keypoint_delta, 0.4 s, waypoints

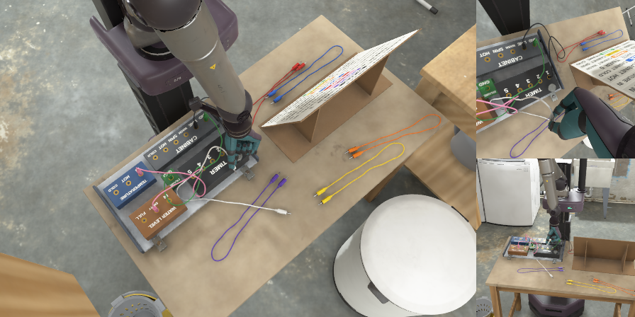R -63 1000 404, -19 78 -60, 33 63 71, 1, tips 13 35 125, 16 57 126, 7 45 64, -10 42 57, -22 41 52. Base. Camera 1149, -5 92 38, 100 5 0

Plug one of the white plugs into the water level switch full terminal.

R509491476500525532507515523t502511497i502489496r499500499l500500500 B500500500
